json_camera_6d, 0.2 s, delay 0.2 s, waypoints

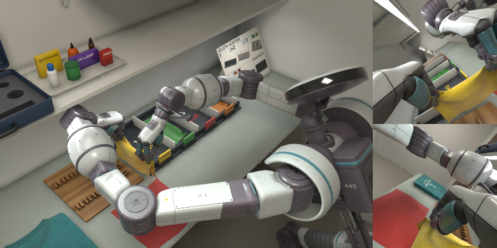R -148 135 1357, -14 85 50, -65 30 -70, 0, tips 21 49 153, 30 66 155, 6 62 153. L -281 52 1451, 13 62 77, -65 64 -41, 0, tips 16 -46 154, 26 -60 154, 6 -60 154. Base. Camera 1131, 2 -78 -63
{"right": {"position": [-0.148, 0.135, 1.357], "rotation": [0.747, 0.427, -0.510, -0.649, 0.305, -0.697], "gripper": 0.000, "thumb": [0.021, 0.049, 0.153], "index": [0.030, 0.066, 0.155], "middle": [0.006, 0.062, 0.153]}, "left": {"position": [-0.281, 0.052, 1.451], "rotation": [0.749, 0.449, -0.487, -0.649, 0.643, -0.406], "gripper": 0.000, "thumb": [0.016, -0.046, 0.154], "index": [0.026, -0.060, 0.154], "middle": [0.006, -0.060, 0.154]}, "base": [0.000, 0.000, 0.000]}

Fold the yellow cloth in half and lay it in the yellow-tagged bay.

{"right": {"position": [-0.188, 0.115, 1.380], "rotation": [0.745, 0.431, -0.509, -0.650, 0.302, -0.697], "gripper": 0.000, "thumb": [0.025, 0.074, 0.143], "index": [0.029, 0.049, 0.147], "middle": [0.007, 0.057, 0.150]}, "left": {"position": [-0.320, 0.033, 1.474], "rotation": [0.750, 0.436, -0.498, -0.650, 0.625, -0.432], "gripper": 0.000, "thumb": [0.024, -0.078, 0.142], "index": [0.028, -0.043, 0.146], "middle": [0.006, -0.053, 0.150]}, "base": [0.001, 0.000, 0.000]}
